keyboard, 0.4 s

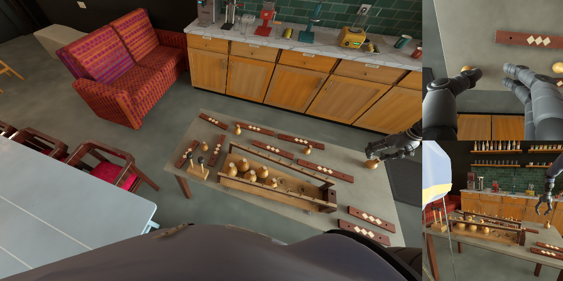R 886 750 423, -2 100 0, -93 -1 37, 39, tips 0 -31 177, 15 30 178, -15 30 178. Base. Camera 933, -1 82 58, 100 1 0

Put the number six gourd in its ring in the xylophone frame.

> d85 f12 w17 x1
